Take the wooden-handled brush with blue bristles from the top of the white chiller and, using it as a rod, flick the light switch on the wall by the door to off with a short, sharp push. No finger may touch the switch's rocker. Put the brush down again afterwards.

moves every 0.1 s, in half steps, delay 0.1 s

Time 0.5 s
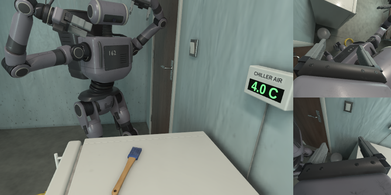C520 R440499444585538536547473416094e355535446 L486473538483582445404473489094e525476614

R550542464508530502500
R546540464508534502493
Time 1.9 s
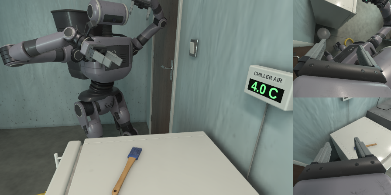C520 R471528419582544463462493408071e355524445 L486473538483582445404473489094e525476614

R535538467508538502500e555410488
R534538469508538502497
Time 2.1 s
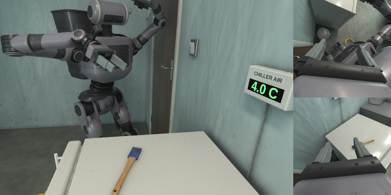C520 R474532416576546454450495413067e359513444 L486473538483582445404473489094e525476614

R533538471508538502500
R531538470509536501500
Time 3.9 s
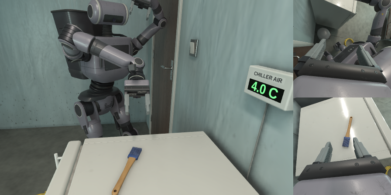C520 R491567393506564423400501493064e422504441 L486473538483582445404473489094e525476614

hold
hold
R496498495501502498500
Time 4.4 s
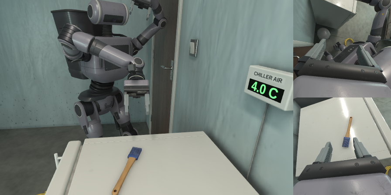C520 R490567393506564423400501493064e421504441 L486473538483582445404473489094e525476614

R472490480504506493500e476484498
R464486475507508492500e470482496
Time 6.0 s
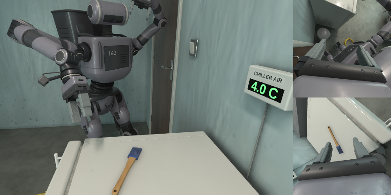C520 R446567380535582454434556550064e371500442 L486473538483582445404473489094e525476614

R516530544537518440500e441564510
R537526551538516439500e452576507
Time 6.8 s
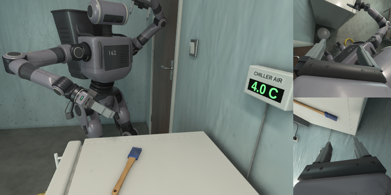C520 R469574406588543482497543590064e356532445 L486473538483582445404473489094e525476614

R580530585486462504500e553572489
R574540584471454518500e565564487
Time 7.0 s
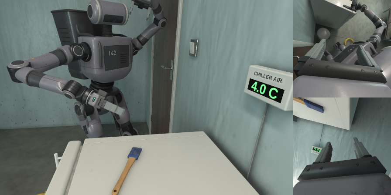C520 R479576415591540493488543590064e360541444 L486473538483582445404473489094e525476614

R568542578461452524500e572552486
R566538570456452525500e578536485
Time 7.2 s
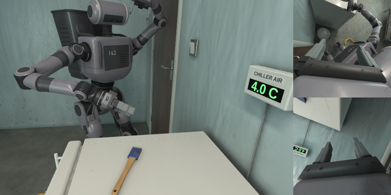C520 R487580424588546504470552580064e367548443 L486473538483582445404473489094e525476614

R561532558449454528500
R552526539443458532500
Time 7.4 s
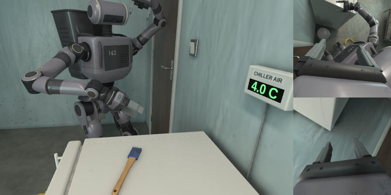C520 R494584431582556510451561563064e375553441 L486473538483582445404473489094e525476614

R535522506435464537500
R521516475431472539500
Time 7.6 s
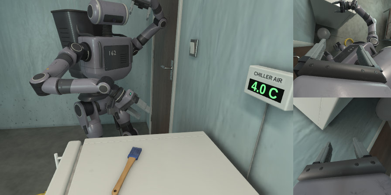C520 R499587434573567508436566539064e385554439 L486473538483582445404473489094e525476614

R508508449433482540500
R500502428436492539500
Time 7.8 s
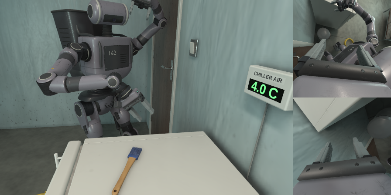C520 R501588431563578496423562515064e393553438 L486473538483582445404473489094e525476614

R494498414439498541500
R491496407447504541500
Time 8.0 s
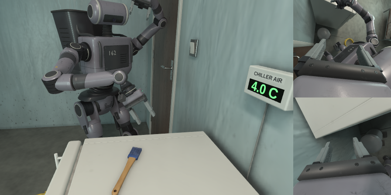C520 R501588422551583478415552500064e399551437 L486473538483582445404473489094e525476614

R487494410455508539500e552468498
R485492418462510534500e545464498
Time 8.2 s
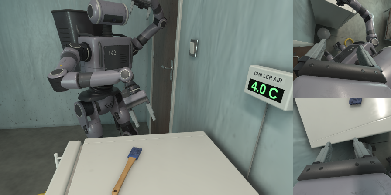C520 R500588412538584461408538493064e406549437 L486473538483582445404473489094e525476614

R482486423465512528500e537468500
R480482431470510524500e532470500
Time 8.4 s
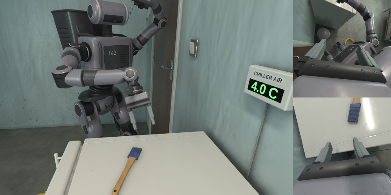C520 R498587403526582448404525492064e411544437 L486473538483582445404473489094e525476614

R480476438474510522500e525470501
R482470443475510520500
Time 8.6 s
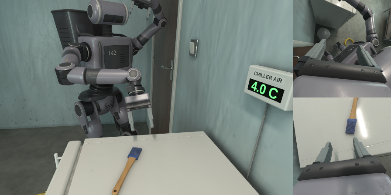C520 R496584396517577439401516493064e414541437 L486473538483582445404473489094e525476614

R484470452478508518500
R485472462482508515500
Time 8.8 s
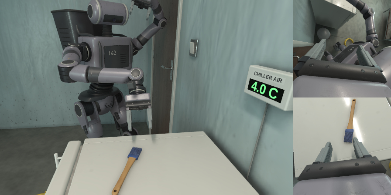C520 R494581390509572431400508496064e417539437 L486473538483582445404473489094e525476614

R487474470485506510500e513482501
R490480478489504507500e507482500
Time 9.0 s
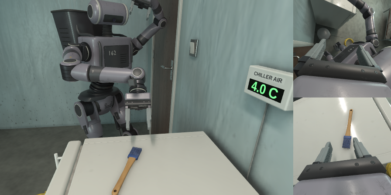C520 R492578386503568427400503498064e419537438 L486473538483582445404473489094e525476614

R493488484493504505500
R499494495
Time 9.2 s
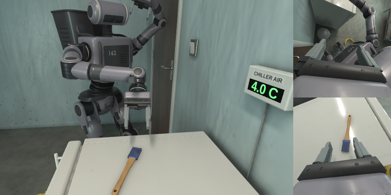C520 R491576384501565424400500499064e420535438 L486473538483582445404473489094e525476614

hold
hold
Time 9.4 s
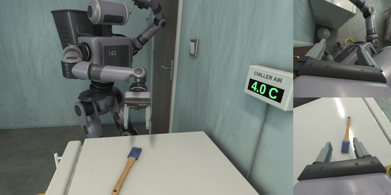C520 R491575383500565424400500500064e420535438 L486473538483582445404473489094e525476614

hold
R497512489
R493524475
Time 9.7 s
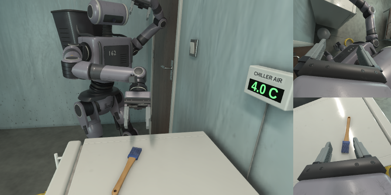C520 R491575383500565424400500500064e420535438 L486473538483582445404473489094e525476614

R489538459
R487550446500498500493
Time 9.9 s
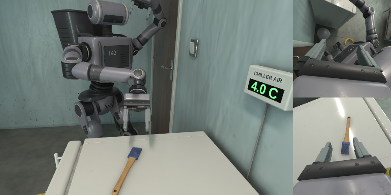C520 R491578381500565424400500500064e420536438 L486473538483582445404473489094e525476614

R484560440
R484562440500500500490
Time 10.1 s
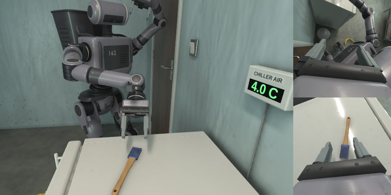C520 R489583375500565424400500500064e421538438 L486473538483582445404473489094e525476614

R488554452
R490544465
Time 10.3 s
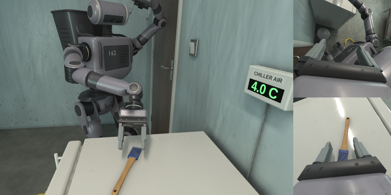C520 R487590369500565424400500500064e423541440 L486473538483582445404473489094e525476614

R493534475
R496524484
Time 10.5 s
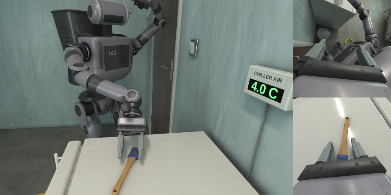C520 R487594365500565424400500500054e425543441 L486473538483582445404473489094e525476614

hold
hold
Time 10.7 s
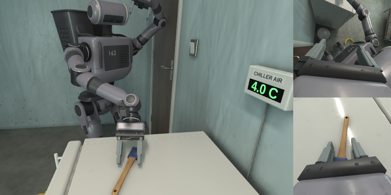C520 R486597363500565424400500500054e427544442 L486473538483582445404473489094e525476614

R500500500
R500500500500500500460
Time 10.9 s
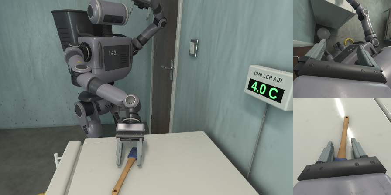C520 R486597362500565424400500500054e427544442 L486473538483582445404473489094e525476614

R500502500500500500460
R500500500500500500460
R500500500
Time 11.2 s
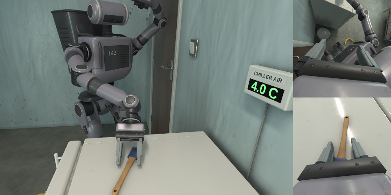C520 R486598362500565424400500500054e427544442 L486473538483582445404473489094e525476614

hold
R500500500500500500467
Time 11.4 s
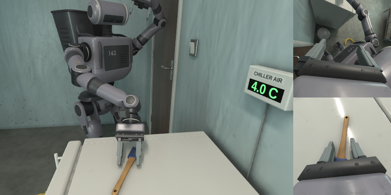C520 R486598362500565424400500500033e427544442 L486473538483582445404473489094e525476614

hold
hold
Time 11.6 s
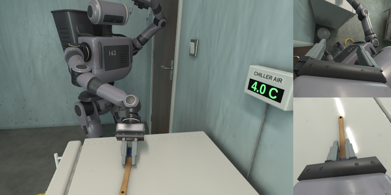C520 R486597362500565424400500500021e427544442 L486473538483582445404473489094e525476614

hold
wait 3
R500482500
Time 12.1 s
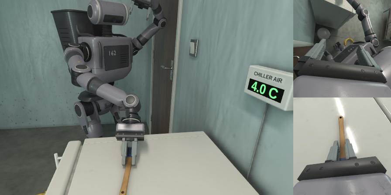C520 R486597362500565424400500500021e427544442 L486473538483582445404473489094e525476614

R501460503500498500500
R505432515500494500500
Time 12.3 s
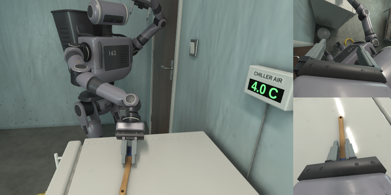C520 R486595363500565424400500499021e427544442 L486473538483582445404473489094e525476614

R508414530500488500500
R514412545500476500500
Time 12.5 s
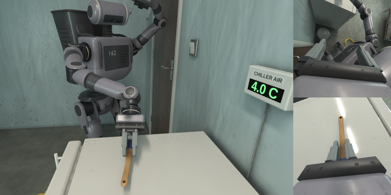C520 R487587365503565424400500496021e423541440 L486473538483582445404473489094e525476614

R517420556500466500500
R519430564500462500500
